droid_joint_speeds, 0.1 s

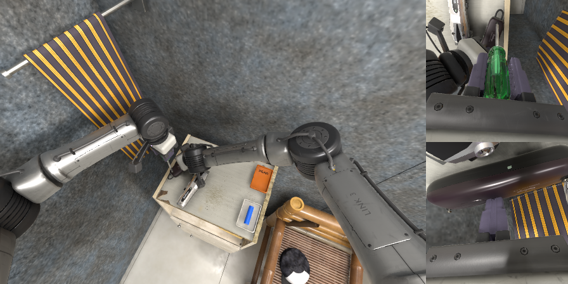R joints 72 10 -115 76 37 -42 74, 591 30 53, 52 25 -82, -43 90 0, 0. L joints 70 25 -81 91 73 -90 18, 543 88 195, 0 0 -100, 71 70 0, 28. Torso joints 534. Base. Head -10 60. Camera 226 -12 767, 49 -9 -87, -17 -98 0

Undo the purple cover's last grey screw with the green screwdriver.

[0.00, 0.00, 0.00, 0.00, 0.00, 0.00, 0.00, 1.00, 0.08, 0.02, -0.12, 0.03, 0.07, 0.10, -1.98, 1.00, 0.000, 0.000, 0.000, 0.00, 0.00, 0.00]
